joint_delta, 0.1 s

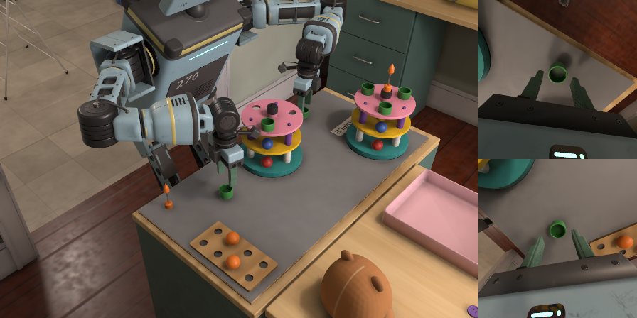R joints 126 50 -98 109 -85 88 -17, 484 -245 89, 0 0 -100, 97 -26 0, 54. L joints 120 53 -94 127 90 -88 -92, 403 215 61, 0 0 -100, -25 97 0, 54. Torso joints 402. Base. Camera 1229 -957 1022, -53 55 -65, 72 69 -1

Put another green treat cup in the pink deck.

R477505485504475475500500 L499500499500499501500500 T501
